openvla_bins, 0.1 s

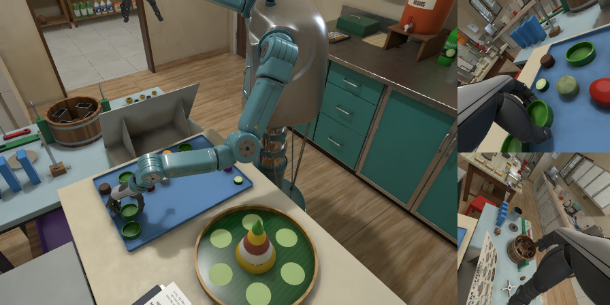R -295 -463 1056, 1 76 65, -100 2 -2, 96, tips 15 -12 123, 21 106 124, 4 106 125. L -324 183 1001, 0 76 65, 100 0 0, 55, tips 15 -12 124, 21 -81 125, 4 -82 125. Base. Camera 813, 0 -76 -65

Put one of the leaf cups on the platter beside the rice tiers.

128 128 128 128 128 128 255 128 128 128 128 128 128 128 128 128 128 128 128 128 128 128 99 128 125 128 128 130 128 128 129 128 128 128 128
